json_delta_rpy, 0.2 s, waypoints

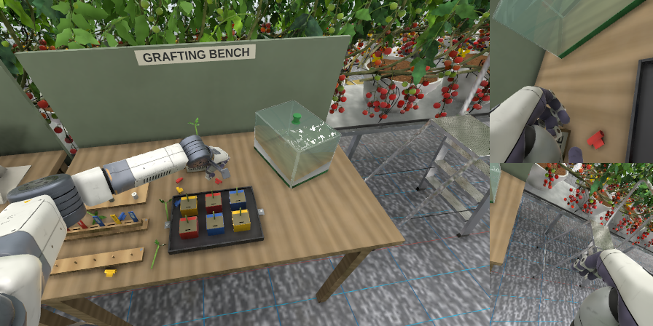R 393 -518 411, 0 0 -100, 100 0 0, 96, tips 15 -12 123, 21 106 124, 4 106 125, -13 107 122, -28 104 102. L 650 265 50, 7 21 -97, -94 35 0, 20, tips 17 -23 106, 17 -72 108, 6 -43 74, -10 -40 66, -22 -39 60. Base. Head 15 45. Camera 129 20 663, 68 18 -71, 26 -97 0

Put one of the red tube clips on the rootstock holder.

{"right": {"position": {"x": -0.7, "y": 0.3, "z": 0.2}, "rotation": {"roll": 0.0, "pitch": -0.1, "yaw": 0.0}}, "left": {"position": {"x": 1.6, "y": 0.7, "z": -3.1}, "rotation": {"roll": 5.8, "pitch": -2.6, "yaw": 0.7}, "thumb": {"thumb_x": -0.1, "thumb_y": 0.1, "thumb_z": 0.0}, "index": {"index_x": -0.7, "index_y": -0.2, "index_z": -0.2}, "middle": {"middle_x": 0.0, "middle_y": 0.0, "middle_z": 0.1}, "little": {"little_x": 0.1, "little_y": 0.0, "little_z": -0.2}}, "base": {"forward": 0.2, "left": -0.5, "turn_left": 0.0}}
